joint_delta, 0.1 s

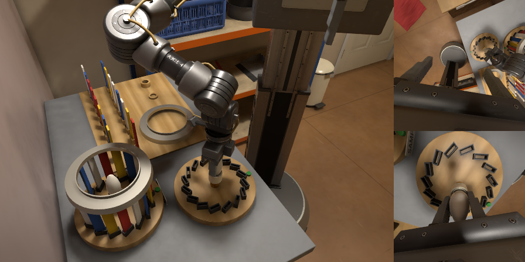R joints 71 36 -105 108 -69 -23 87, 413 -241 116, 0 0 -100, -96 28 0, 36. L joints 148 -6 -131 99 -32 50 -160, 457 -1 546, 0 0 -100, 0 -100 0, 110. Torso joints 933. Base. Camera 954 -221 759, -72 -10 -68, -14 99 0

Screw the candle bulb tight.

R485504525497485493712496 L499499499499500501499500
